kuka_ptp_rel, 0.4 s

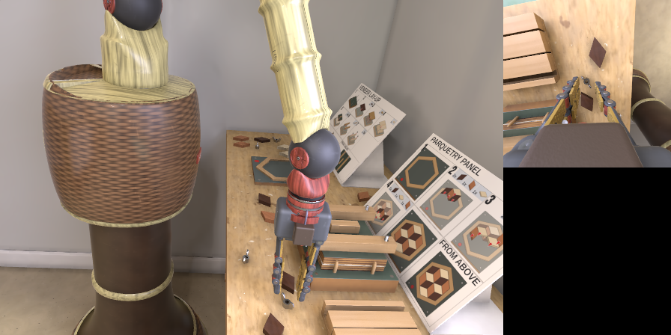R joints 44 31 51 72 0 26 47, 439 -396 57, 0 -1 -100, -100 2 0, 32. Torso joints 395. Base. Camera 326 -933 556, 3 90 -43, 99 2 10

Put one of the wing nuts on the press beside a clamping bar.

PTP_REL {A1 0.12, A2 1.96, A3 0.16, A4 -1.17, A5 0.52, A6 -1.22, A7 -11.83}
